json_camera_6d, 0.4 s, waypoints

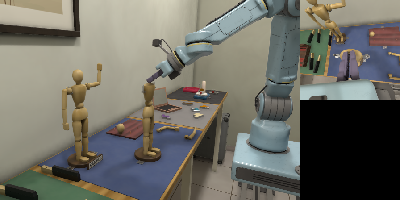R 4 -71 761, -78 53 34, 26 -22 94, 3. Base. Camera 1223, 2 -97 -24
{"arm": {"position": [0.004, -0.071, 0.761], "rotation": [-0.576, -0.817, -0.037, 0.255, -0.222, 0.941], "gripper": 0.003}, "base": [0.000, 0.000, 0.000]}

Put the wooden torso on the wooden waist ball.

{"arm": {"position": [0.004, -0.070, 0.761], "rotation": [-0.582, -0.812, -0.033, 0.255, -0.222, 0.941], "gripper": 0.018}, "base": [0.000, 0.000, 0.000]}
